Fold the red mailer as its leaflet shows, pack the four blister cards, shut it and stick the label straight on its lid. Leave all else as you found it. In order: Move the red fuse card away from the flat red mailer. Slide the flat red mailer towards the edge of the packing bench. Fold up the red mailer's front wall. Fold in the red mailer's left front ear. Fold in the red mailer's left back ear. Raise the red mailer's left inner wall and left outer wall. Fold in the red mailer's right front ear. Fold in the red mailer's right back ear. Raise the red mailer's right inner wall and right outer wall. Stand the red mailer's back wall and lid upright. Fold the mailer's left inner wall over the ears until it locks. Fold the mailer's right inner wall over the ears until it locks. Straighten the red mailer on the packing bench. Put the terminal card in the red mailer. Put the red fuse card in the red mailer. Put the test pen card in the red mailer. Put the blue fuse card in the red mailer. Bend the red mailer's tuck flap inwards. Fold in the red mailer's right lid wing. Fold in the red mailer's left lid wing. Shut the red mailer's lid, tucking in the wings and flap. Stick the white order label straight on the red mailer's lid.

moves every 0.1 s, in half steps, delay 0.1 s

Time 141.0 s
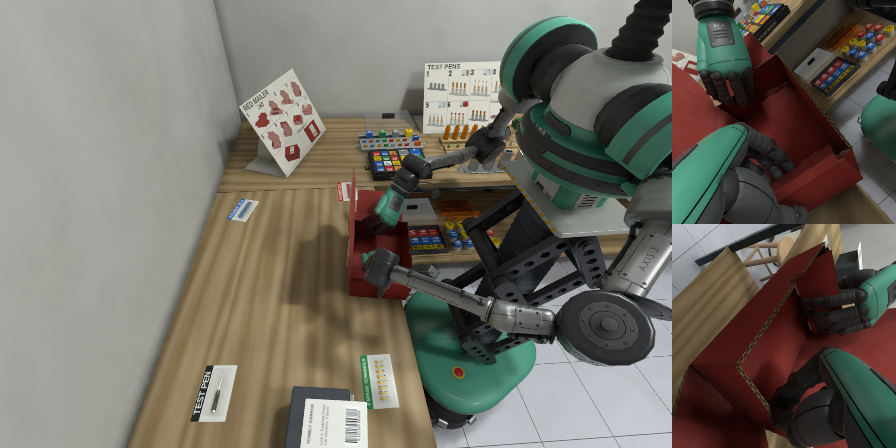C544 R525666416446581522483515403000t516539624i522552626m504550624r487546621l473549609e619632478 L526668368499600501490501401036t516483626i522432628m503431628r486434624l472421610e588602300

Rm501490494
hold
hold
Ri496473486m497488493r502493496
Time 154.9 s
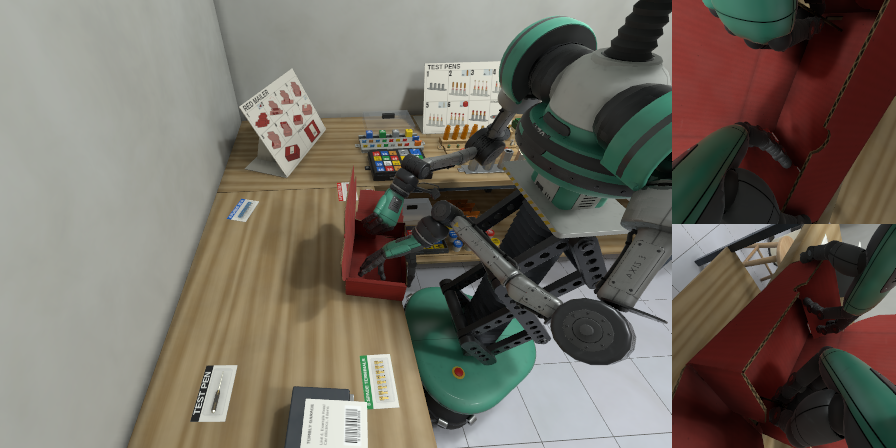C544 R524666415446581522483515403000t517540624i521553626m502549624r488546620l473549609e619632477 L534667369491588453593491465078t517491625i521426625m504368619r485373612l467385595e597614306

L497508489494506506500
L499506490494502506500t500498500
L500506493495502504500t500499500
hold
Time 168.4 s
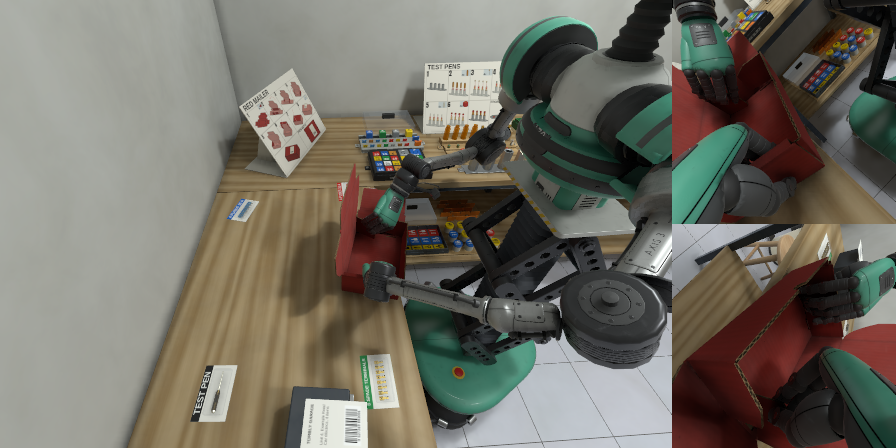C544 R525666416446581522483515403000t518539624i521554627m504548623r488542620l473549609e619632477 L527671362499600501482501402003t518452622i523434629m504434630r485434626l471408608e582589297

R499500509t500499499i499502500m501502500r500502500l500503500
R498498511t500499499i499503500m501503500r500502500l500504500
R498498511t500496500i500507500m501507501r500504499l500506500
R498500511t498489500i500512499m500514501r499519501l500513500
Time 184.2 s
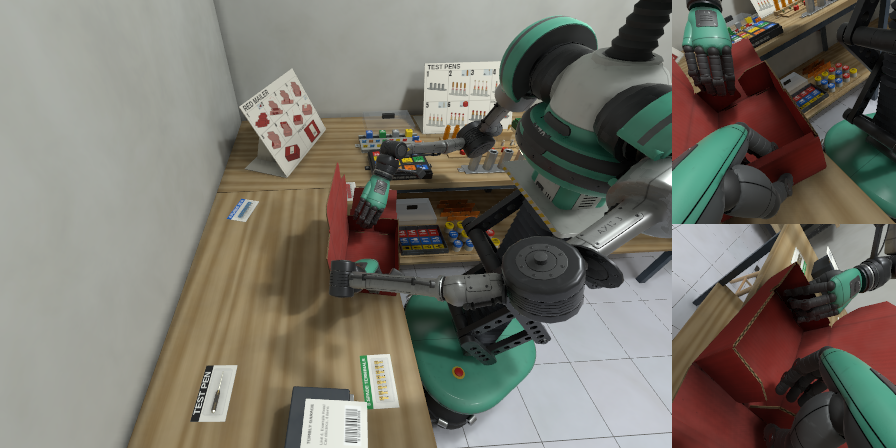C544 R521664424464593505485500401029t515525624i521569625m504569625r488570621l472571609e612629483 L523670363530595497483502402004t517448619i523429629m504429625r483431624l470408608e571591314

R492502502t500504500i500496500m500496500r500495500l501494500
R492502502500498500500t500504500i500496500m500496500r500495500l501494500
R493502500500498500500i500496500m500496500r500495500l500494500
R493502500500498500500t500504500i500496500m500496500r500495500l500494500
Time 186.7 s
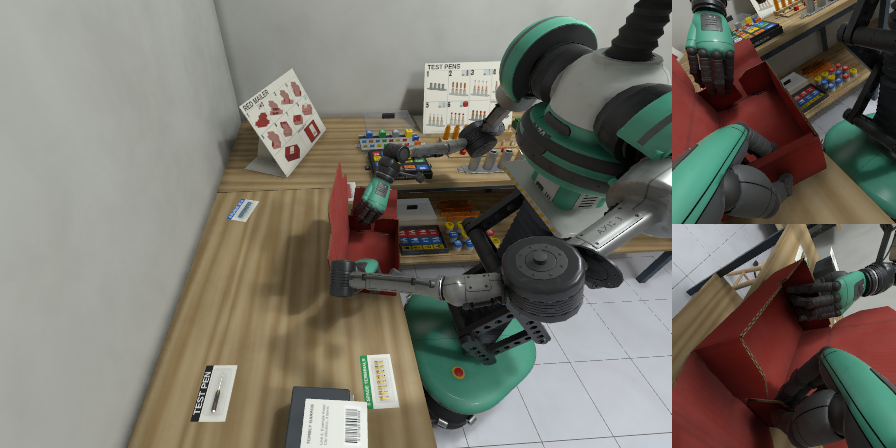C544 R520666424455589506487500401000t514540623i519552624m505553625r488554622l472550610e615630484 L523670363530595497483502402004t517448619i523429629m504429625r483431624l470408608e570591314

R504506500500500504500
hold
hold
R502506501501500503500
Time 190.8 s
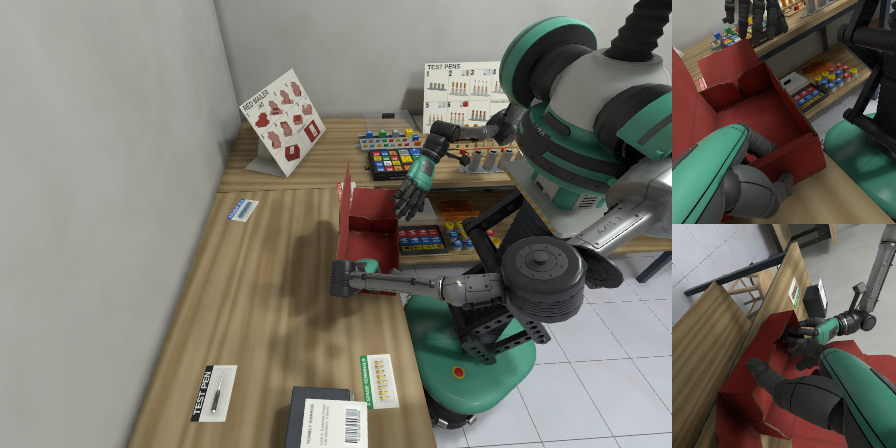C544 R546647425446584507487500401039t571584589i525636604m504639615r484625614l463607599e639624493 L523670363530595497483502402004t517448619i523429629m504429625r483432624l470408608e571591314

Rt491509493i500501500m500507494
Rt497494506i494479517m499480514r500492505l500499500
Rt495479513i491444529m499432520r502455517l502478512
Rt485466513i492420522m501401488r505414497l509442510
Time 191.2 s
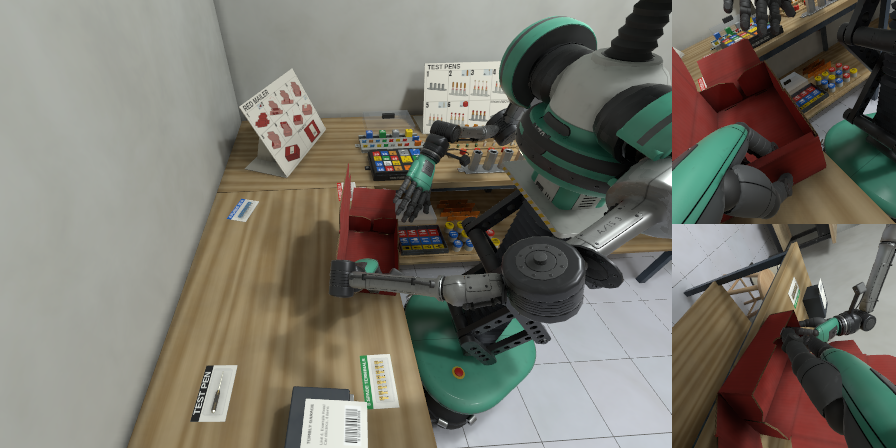C544 R546647425446584507487500401020t557599579i522629611m504639615r483633608l461617591e639624493 L523670363530595497483502402004t517448619i523429629m504429625r483432624l470408608e571591314

Rt472457503i498430506m502421458r507416461l515426479
Rt470461494i500459497m502461452r506449451l512446459
Rt480474495i501485497l509479462
Rt491489496m501498491
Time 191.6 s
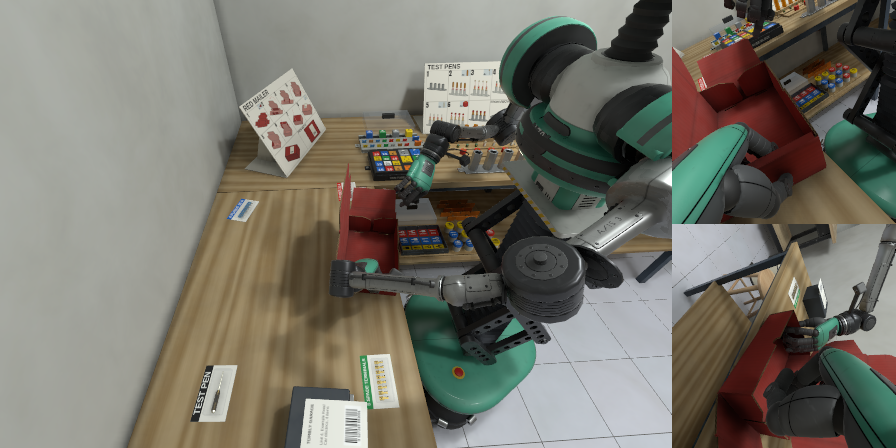C544 R546647425446584507487500401000t529552585i517551626m506545579r490541575l476539570e639624493 L523670363530595497483502402004t517448619i523429629m504429625r483432624l470408608e571591314

Rt497497499i501496499r500499494l501500495
R499500497t498498499i500498500r500500495l501500498
R497496489496498502500t498498499
R497490475490494505500t499499498
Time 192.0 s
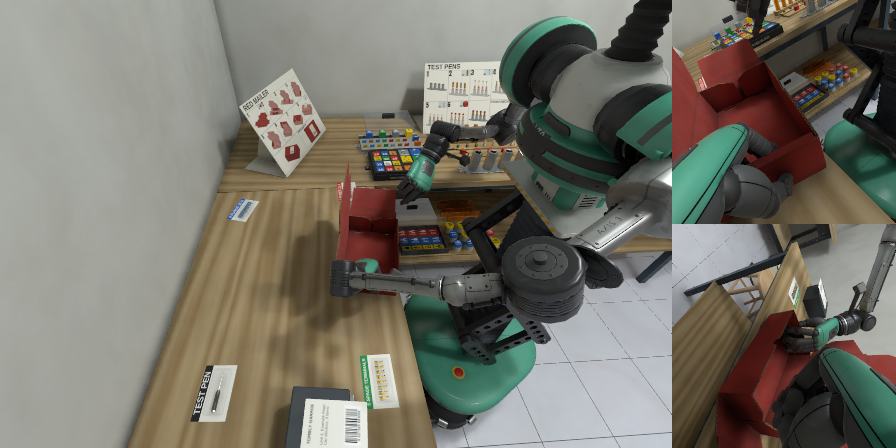C544 R546647425446584507487500401000t522544582i517548625m506544575r490540567l478539560e639624493 L523670363530595497483502402004t517448619i523429629m504429625r483432624l470408608e571591314

R495482459481492507500t499500498
R494474442474490512500
R494462430467488515500
R493450420459488517500e492508486
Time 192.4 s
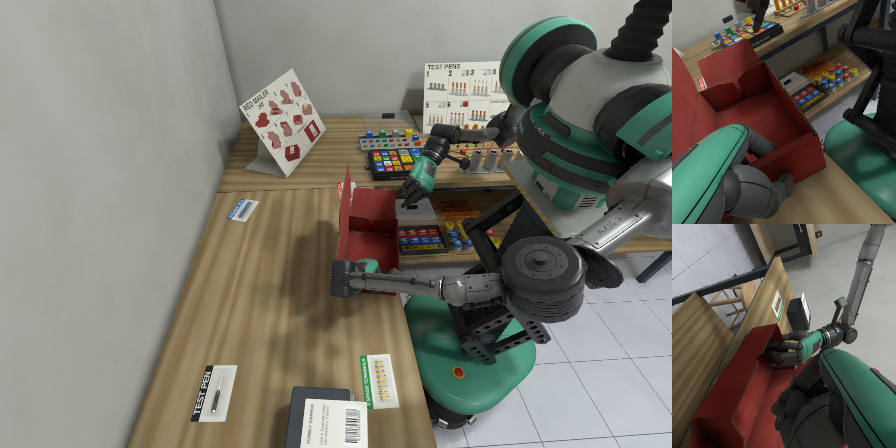C544 R545642414440579490495484402000t521544580i517547624m506544575r490540566l478539560e638626490 L523670363530595497483502402004t517448619i523429629m504429625r483432624l470408608e571591314

R491436416452490520500e491510485
R490422418447494521500e492512479
R487410423441500522500e493514474
R484404436437506522500
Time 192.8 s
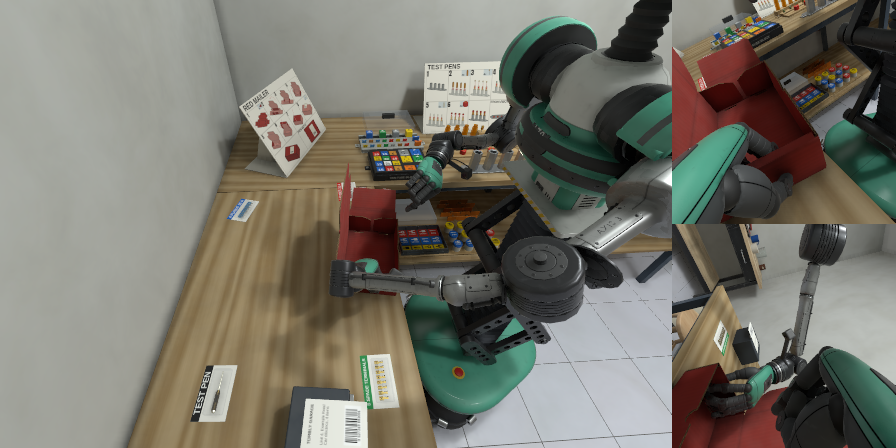C544 R543626395431561460505449414000t521544580i517547624m506544575r490540566l478539560e636629484 L523670363530595497483502402004t517448619i523429629m504429625r483432624l470408608e571591314

R480402450436514519500
R472406469436522512500
R467416484439528504500
R461436499444534496500e486514463
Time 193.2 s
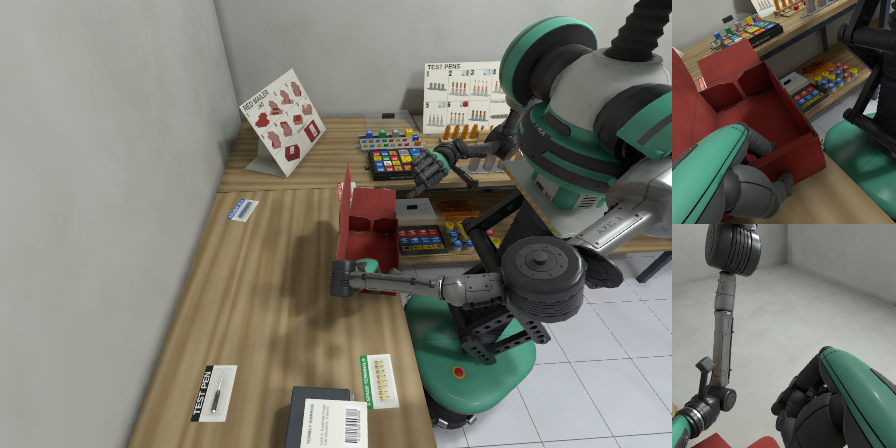C544 R538604385420530448503416446000t521544580i517547624m506544575r490540566l478539560e634632478 L523670363530595497483502402004t517448619i523429629m504429625r483432624l470408608e571591314

R460458508449540487500e484512462
R459488512455542477500e481510467
R465514511465540466500e482510465
R472540506474538458500e483508463
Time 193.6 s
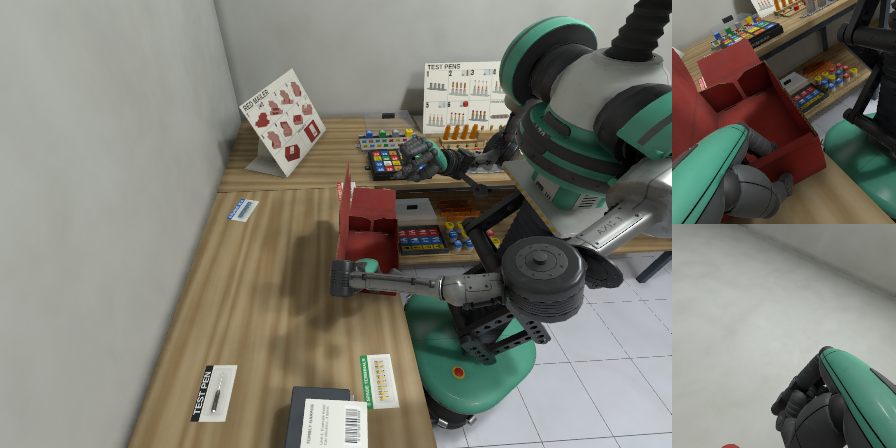C544 R529598387410525464480404482000t521544580i517547624m506544575r490540566l478539560e630634469 L523670363530595497483502402004t517448619i523429629m504429625r483432624l470408608e571591314

R485560498483534452500e486508463
R500574488491528447500e486506463
R514582481499520445500e486504465
R528582475505514447500e487502468
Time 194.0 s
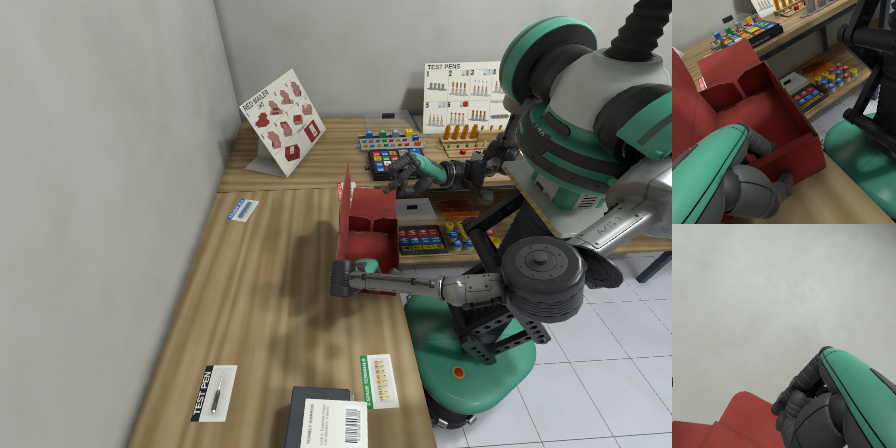C544 R528613387419555480444417500000t521544580i517547624m506544575r490540566l478539560e627635462 L523670363530595497483502402004t517448619i523429629m504429625r483432624l470408608e570591314

R537578471509508447500e487502471
R544572471512502451500e488502474
R548562471513498456500e490500478
R546550475513496464500e492500479
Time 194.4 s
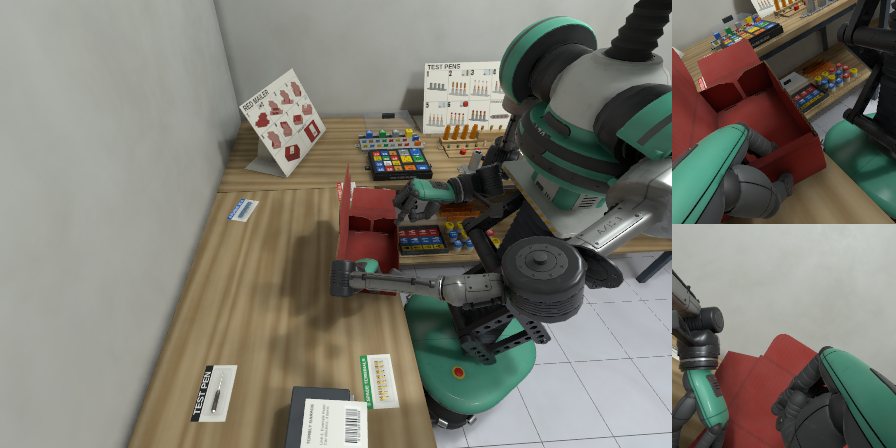C544 R538631381444582489418443498000t521544580i517547624m506544575r490540566l478539560e625635456 L523670363530595497483502402004t517448619i523429629m504429625r483432624l470408608e570591314

R540538480512496470500e493500481
R535528486510496476500e494500487
R522518490508496484500e496500491
R512510496e498500496
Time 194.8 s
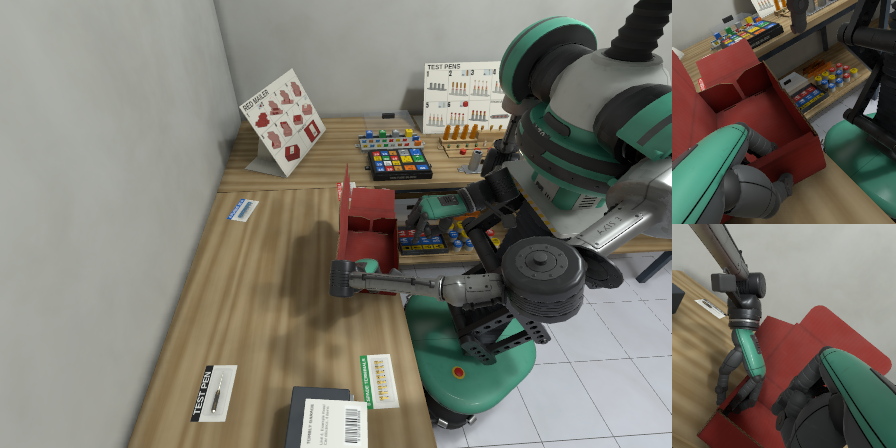C544 R547639377462592495408462491000t521544580i517547624m506544575r490540566l478539560e623635453 L523670363530595497483502402004t517448619i523428629m504429625r483432624l470408608e571591314

hold
hold
hold
R497500501501500498500
R492504495
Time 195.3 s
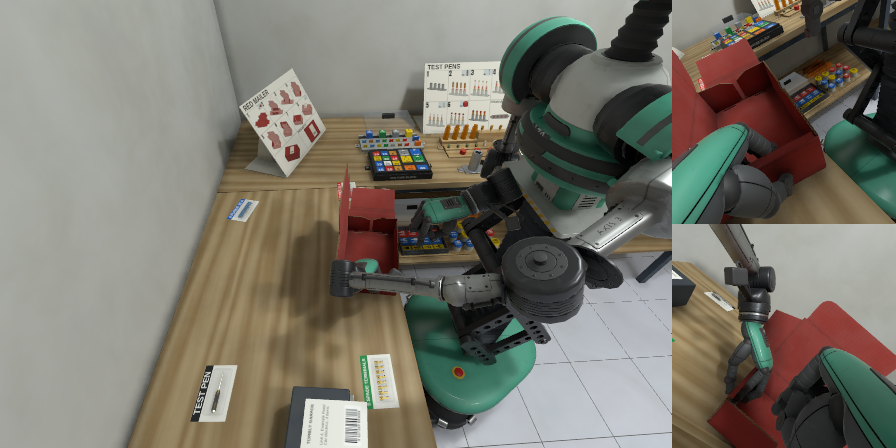C544 R548640377464593496407464490000t521544580i517547624m506544575r490540566l478539560e623635453 L523670363530595497483502402004t517448619i523428629m504429625r483432624l470408608e570591314

R474520481500498500500
R458534469
R451540465500496500500
R452540468e466496483
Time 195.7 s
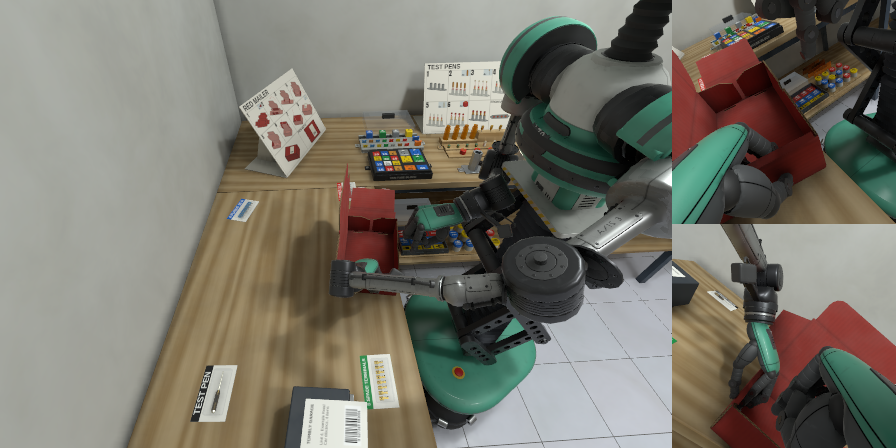C544 R542645372464593496407464489000t521544580i517547624m506544575r490540566l478539560e619635449 L523670363530595497483502402004t517448619i523428629m504429625r483432624l470408608e570591314

R464540475e460494496
R473536486497498501500e462496507
R481530493e476498509
R488522497
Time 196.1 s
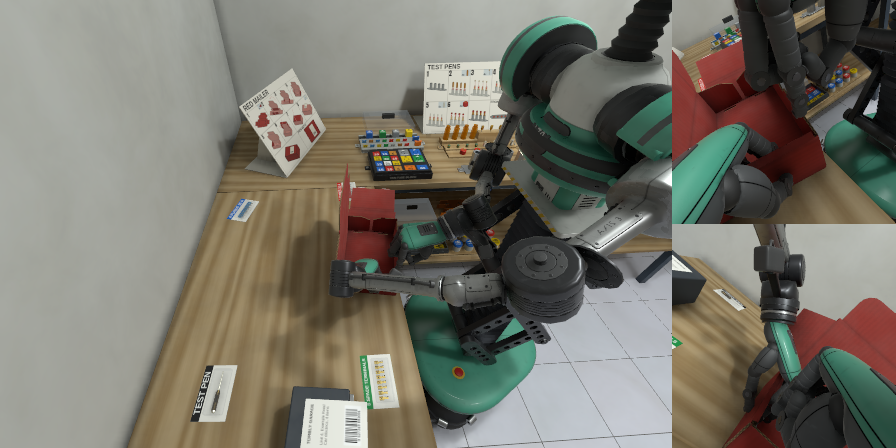C544 R535653368464593495407464488000t521544580i517547624m506544575r490540566l478539560e611634449 L523670363530595497483502402004t517448619i523428629m504429625r483432624l470408608e571591314

R495510497500500500500
hold
hold
R499506502
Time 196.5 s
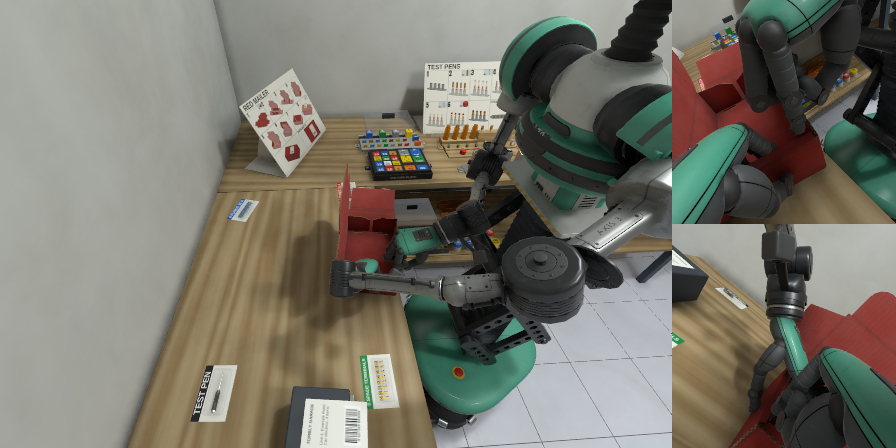C544 R534655367464593495408464488000t521544580i517547624m506544575r490540566l478539560e611634449 L523670363530595497483502402004t517448619i523428629m504429625r483432624l470408608e570591314

R501514503
R500518500
R500520500
R500522500
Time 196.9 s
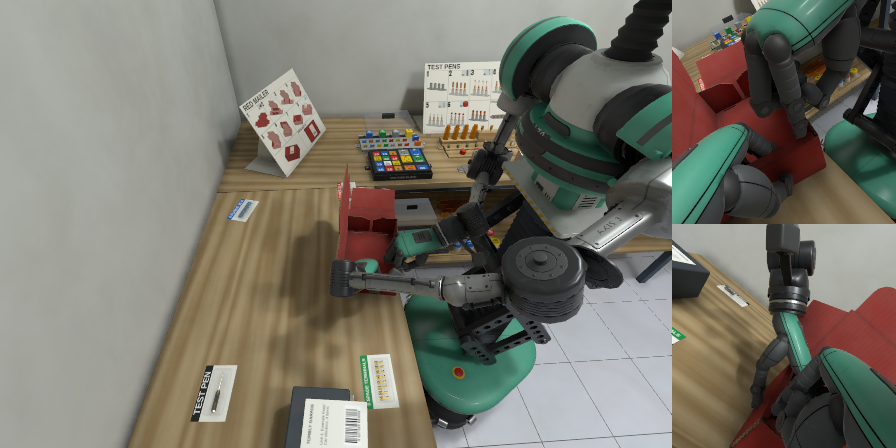C544 R534658368464593495408464488000t521544580i517546624m506544575r490540566l478539560e612634449 L523670363530595497483502402004t517448619i523428629m504429625r483432624l470408608e570591314

R500528500
Ri500502501
R497528501i500503501
R497528501i500502501
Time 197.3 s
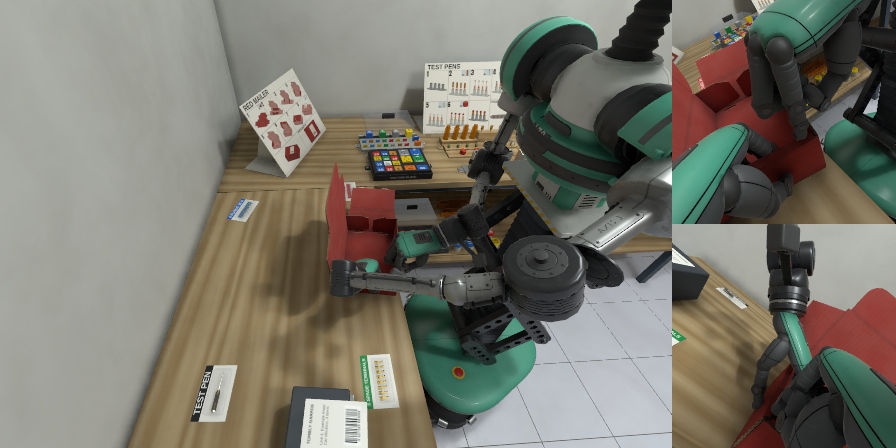C544 R534658368463593494408462488000t521544580i517547624m506544575r490540566l478539560e612634450 L523670363530595497483502401004t517448619i523428629m504429625r483432624l470408608e570591314

hold
R497530501
R496532500
R497536501
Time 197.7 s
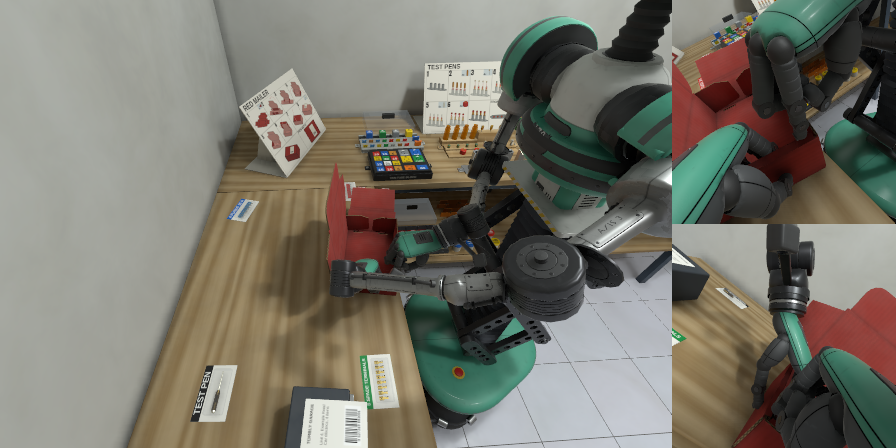C544 R534658368462592494408462488000t521544580i517548624m506544575r490540566l478539560e612634450 L523670363530595497483502401004t517448619i523428629m504429625r483432624l470408608e570591314

R497536501i499502501
hold
hold
hold
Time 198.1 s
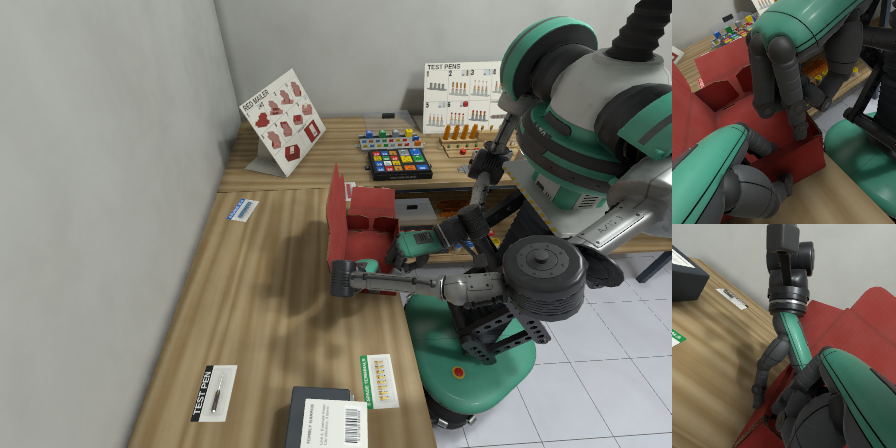C544 R534658367462592494408462488000t521544580i517548625m506544575r490540566l478539560e612634450 L523670363530595497483502401004t517448619i523428629m504429625r483431624l470408608e570591314

Lt500496499i497493500m500492500r499492500
Ri500501500 Lt501494498i494491499m500487499r498486500
L500508500498500499500t502492497i493491499m500488499r499486500
Lt503490496i496491499m500496500r499491500
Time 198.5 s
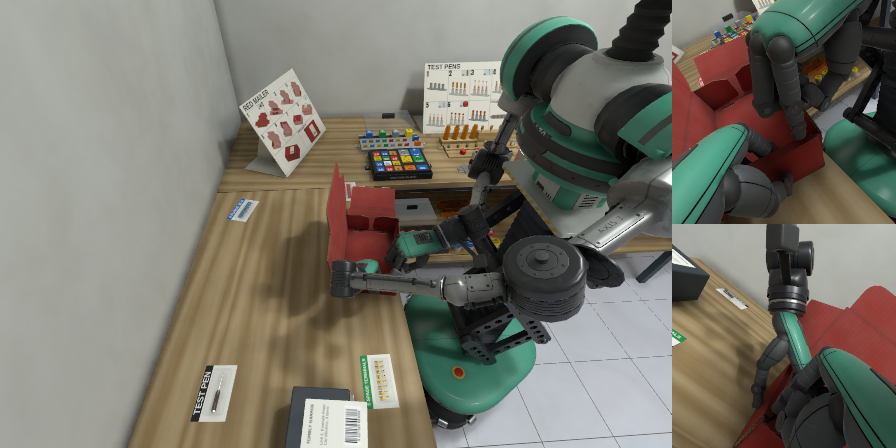C544 R534658367462592494408462488000t521544580i517549625m506544575r490540566l478539560e612634450 L524670362530595496483501401011t516448619i519423629m504420624r482422624l470407608e571591314

Ri499503501 Lt503489495i502491500m500503501r499502500
Ri499504501 Lt503488493i506491500m500505501r499506500
Ri499503501 Lt503488492i505491499m500504500r500506500
Lt503491494i503491499m500502500
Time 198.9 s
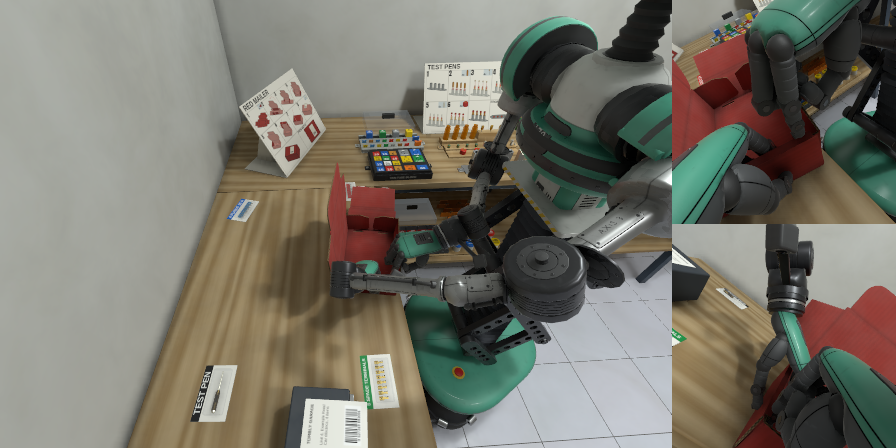C544 R534658367462592494408462488000t521544580i517549625m506544575r490540566l478539560e612634450 L523670362530595496484501401013t518445618i520414629m504421625r482422624l470408608e571591314

Ri499503501 Lt502493494i501491498
Ri500502501 Li500491498m500501500
Ri500501501
Ri500501500 Lt503491493i500494499
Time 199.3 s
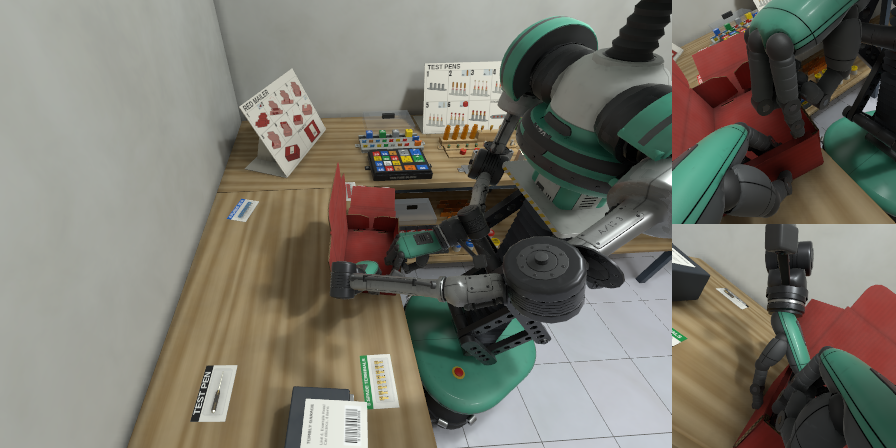C544 R534658367462592494408462488000t521544580i517549625m506544575r490540566l478539560e612634450 L523670362530595496484501401016t518446617i522408628m504422625r483424625l470408608e571591314

Ri500498499 Lt503488492
R496526502i500499500 Lt504486491
R496520502i500502501 Lt504484491i500499500
R497512501i500501500 Lt505484491
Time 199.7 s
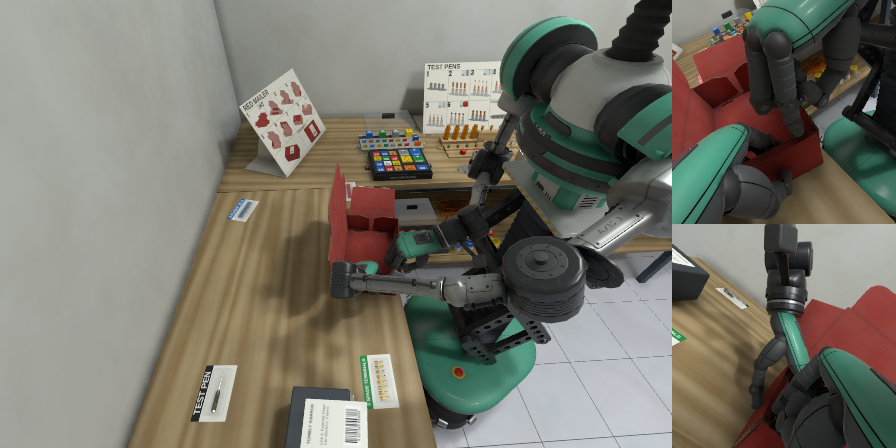C544 R534658368463593494408462488000t521544580i517548624m506544575r490540566l478539560e612634450 L523671362530595496484501401016t518445616i522404627m504422625r483424625l470408608e571591314

R500506500i500499499 Lt504484492l503499499
R500500500 Li500501500l504498499
R500492500501498498500i500502501 Lt503488494r499503500l505499499
R499480502i499503501 Lt501494496i500502500m500505499r498505500l507504501
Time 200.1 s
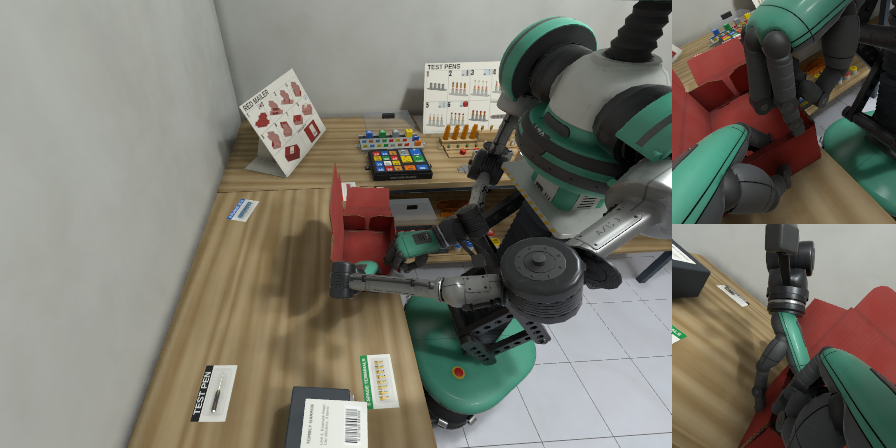C544 R534658368464593495408464488000t521544580i517547624m506544575r490540566l478539560e612634449 L523671363530595496483501401011t520438615i522405627m504419625r483422625l471407608e570591314

R500472504i500499500 Lt499501499i500503500m500509499r497507500l503501500
R501482503i500498500 Lt497508501i500504500m501512498r497508499l502499500
Ri500498499 L501502498
R500500500 Lt497505503i500506500m500499500r500496500l502496499
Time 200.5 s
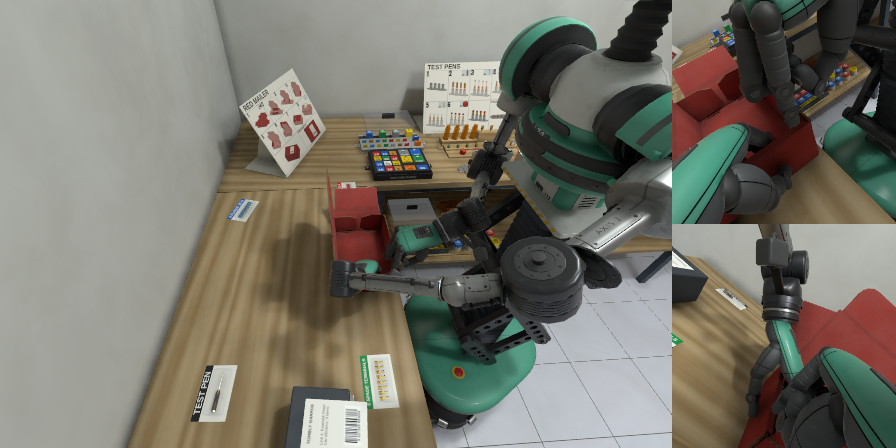C544 R534654368464593495408464487000t521544580i517548625m506544575r490540566l478539560e612634449 L523671363530595496483501401012t519444616i522409627m505425625r481429624l470411609e571591314

Ri500501500 Lt497503504i500507500m500494501
R501494506i500502501 Lt498500502i500504500m500494500r500497500l502498499
R510472530501492498500i500502501e499502535 Lt501501500i500497500m500501500r500503500l501501500
R516454557502484497500e500502564 Lt500517502i500489499r502501499
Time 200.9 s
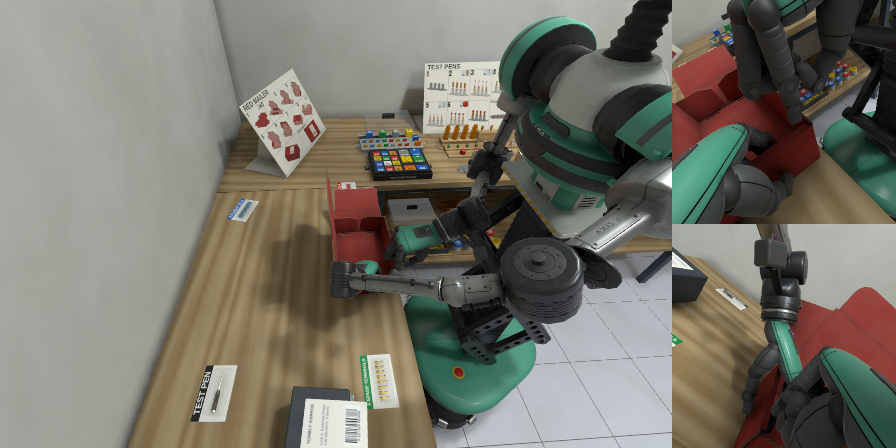C544 R534653369465593495408464486000t521544580i518546624m506544575r490540566l478539560e612635452 L523671363530595496483501401014t517447619i522415627m505421625r482425624l469409608e571591314

R510460567504474498500i499502500e495498580 Lt499528504r501496498l502500500
R498478564505468496500e487490586 Lt498528504r503495498l503502501
R490488557506464494500e477482587 Li499499499
R488490554508464495500i500502501e472476586 Lt499510501i499501499r503500499l502501500
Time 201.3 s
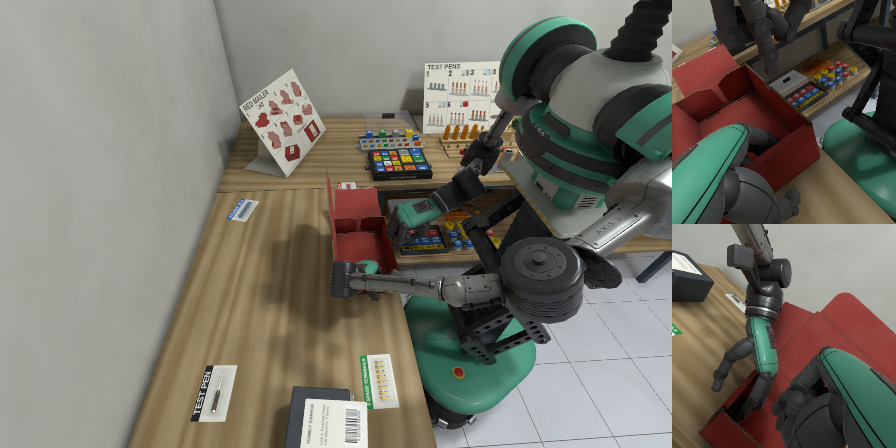C544 R536646383469595491411468466000t521544580i518546624m506544575r490540566l478539560e609633471 L524671363530595496483501401044t516474623i522404626m505424625r485422622l471410609e571591314

R488494554507464497500i500502501 Lt500506501i500503499l502505500
R488494554505464496500 Lt500504501i500503500l501504500
R490494555506464494500 Li500503500m499500500l500502500
R488494554506464494500 L501498503i500504500l500503500
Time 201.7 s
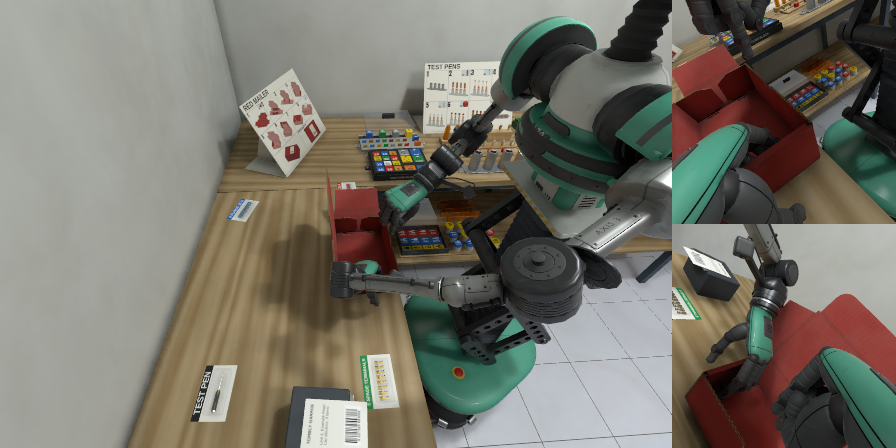C544 R533644395475596488423472442000t521544580i518547624m506544575r490540566l478539560e603624489 L523671363530595496483501401051t515482624i521408626m505424625r487423622l473415609e571591314

R484496552504464493500 Li500504500l500503500
R483498550504464493500 L501498503i500504500l500504500
R482500552506464494500 Li500504500l500504500
R479500553506464494500 L501500503i500505500
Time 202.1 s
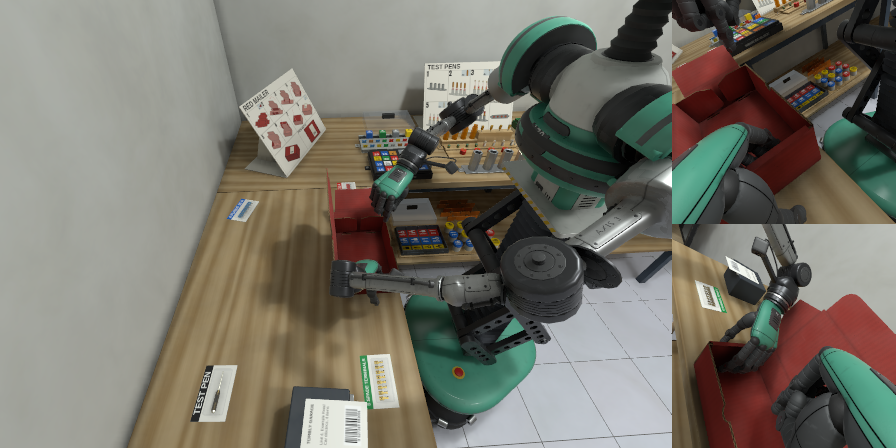C544 R530643406482597487441478422000t521544580i518548624m506544575r490540566l478539560e597612504 L524671363530595496483501401049t515482624i521412626m504424625r487423622l472419610e571591314

R476502553506464494500 L501500503i500505500
R474502552506464494500 L500498504i500505500
R473504551506464494500 Li500504500
R474504552506464494500 Li500504500
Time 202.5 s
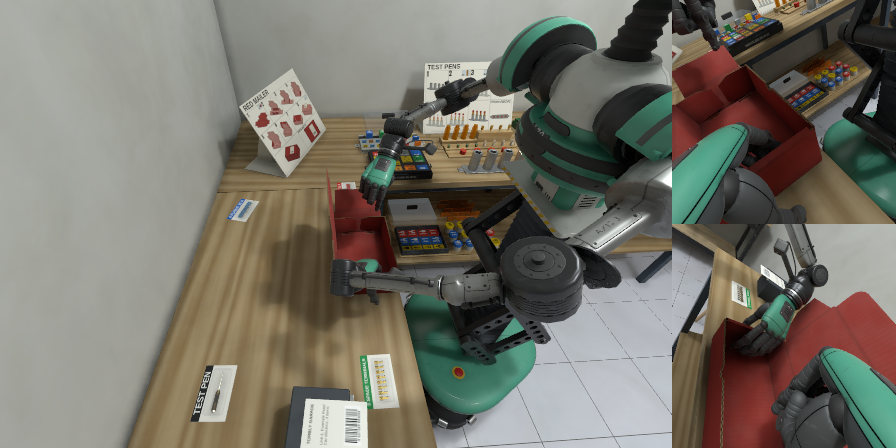C544 R525644418489599488463485408000t521544580i518548624m506544575r490540566l478539560e592602509 L523670364530595496483501401046t515482625i521419625m504424625r487423622l472422610e570591314

R476502551504462493500 L501500503i500504500
R475502548506464494500 Li500504500
R479502541505468496500 L501498503
R483502534505474496500
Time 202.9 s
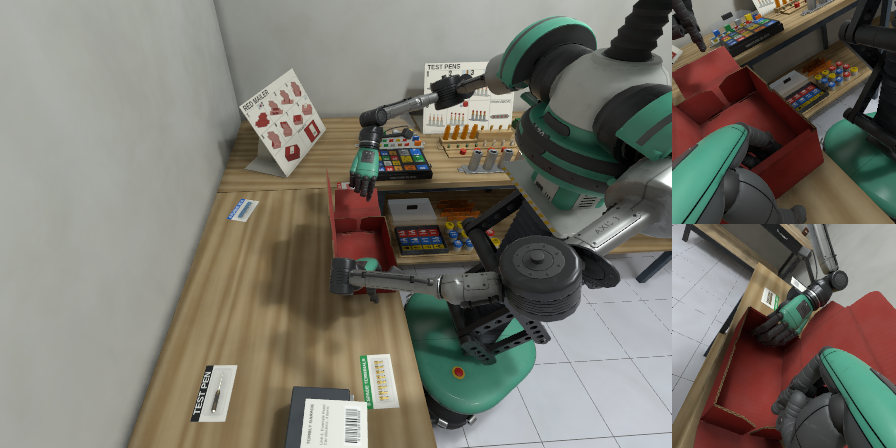C544 R519644429497599489489489401000t521544580i518548625m506544575r490540566l478539560e587600507 L523670364530595496483501401043t515482625i521423626m504424625r487423622l472422610e570591314

R486502527504480498500 L501498503
R490502520503486499500
R495500511
R499498502501498498500
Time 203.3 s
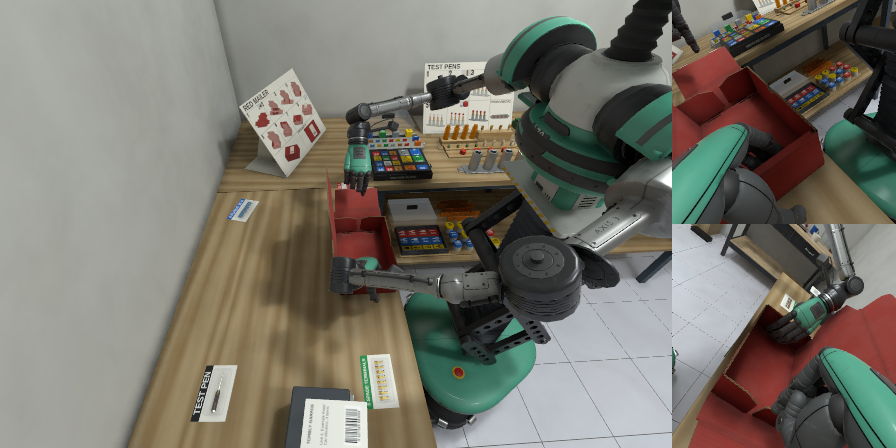C544 R517645435500600491502491400000t521544580i518548625m506544575r490540566l478539560e584600505 L523670365530595496483501401043t515482625i521424626m504424625r487423622l472422610e570591314

hold
R501500498
hold
hold
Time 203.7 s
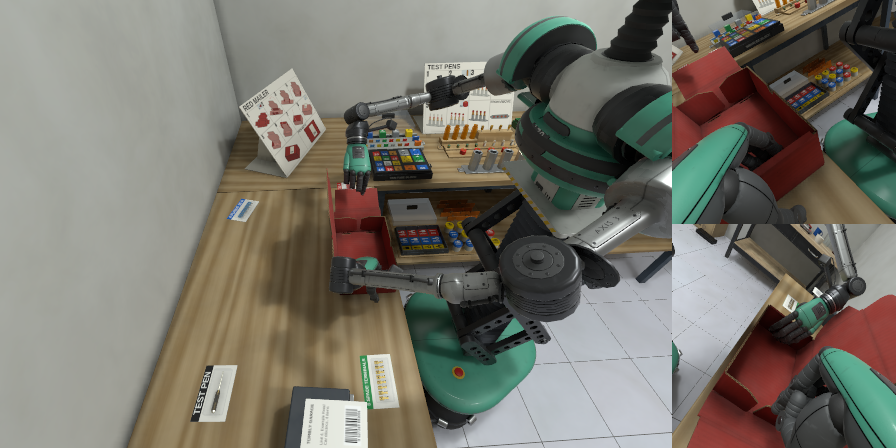C544 R517645435500600491502491400000t521544580i518548625m506544575r490540566l478539560e584600505 L524670365530595496483501401043t515482625i521424626m504424625r487423622l472422610e570591314

hold
L502498501
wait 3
Rt500501502i499503501
Rt499498518i498518504m499500511r500499505l500499501
Rt497481538i500536504m498510531r499501524l500498514
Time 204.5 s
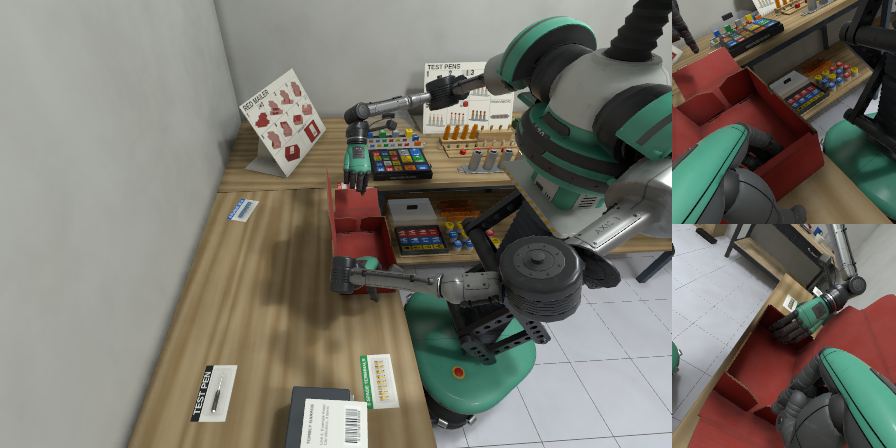C544 R517645435500600491502491400000t521544582i517549625m506544575r490540567l478539560e584600505 L524670365530595496483501401043t515482625i521424626m504424625r487423622l472422610e570591314

Rt495458540i502546500m498538546r497527550l499510538
Rt495448525i504540497m498559538r496555550l495543546
Ri504527495m500544520r498564528l494565527
Rm500526502l496551505
